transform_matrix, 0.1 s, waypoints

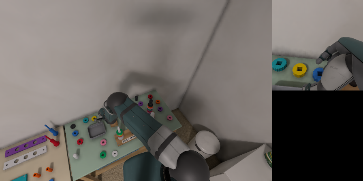R 552 404 93, -1 53 -85, 100 1 -1, 35, tips 15 12 124, 15 81 125, 7 43 74. Base. Camera 16 164 1071, 62 -8 -78, -12 -99 0
matrix: -0.005 1.000 -0.013 0.552 0.845 0.011 0.534 0.404 0.534 -0.008 -0.845 0.093; gripper: 0.035; thumb: 0.015 0.012 0.124; index: 0.015 0.081 0.125; middle: 0.007 0.043 0.074
base: 0.000 0.000 0.000

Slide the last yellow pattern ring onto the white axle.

matrix: 0.009 1.000 0.000 0.560 0.843 -0.008 0.537 0.409 0.537 -0.005 -0.843 0.081; index: 0.015 0.080 0.125; middle: 0.007 0.043 0.073
